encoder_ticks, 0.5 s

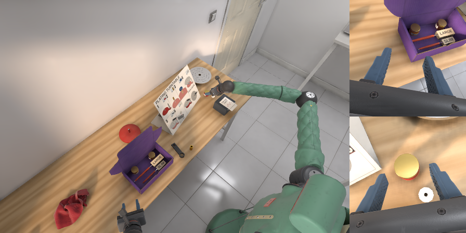R joints 97 69 -102 101 -115 54 44, 875 -523 55, 62 -4 -78, -7 -100 0, 66. L joints 134 93 -116 128 -87 53 8, 638 443 238, 68 -40 -62, -50 -86 0, 51. Torso joints 544. Base. Camera 385 471 1249, 36 -43 -82, -73 -68 4
3155,2839,893,3192,744,2665,2553,66,3573,3109,723,3508,1053,2654,2141,51,544,0,0,2048

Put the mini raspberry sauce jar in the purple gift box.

3135,2810,875,3149,734,2627,2557,66,3574,3110,724,3510,1053,2655,2141,51,544,0,0,2048
